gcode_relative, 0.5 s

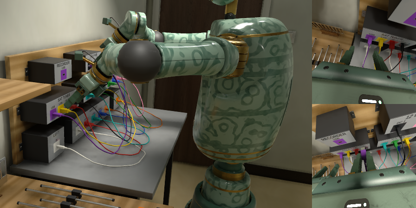R 528 62 334, 67 0 -74, 0 -100 0, 15. L 528 246 238, 67 0 -74, 0 -100 0, 56. Base. Camera 82 1110 531, 19 -94 -29, -97 -22 7

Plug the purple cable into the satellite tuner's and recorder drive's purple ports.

T1 G91 G1 X17.0 Y76.1 Z-15.4 A0.0 B0.0 C0.0 S0.0
T2 G91 G1 X-63.9 Y69.8 Z18.3 A-0.1 B-0.2 C-0.2 S76.4
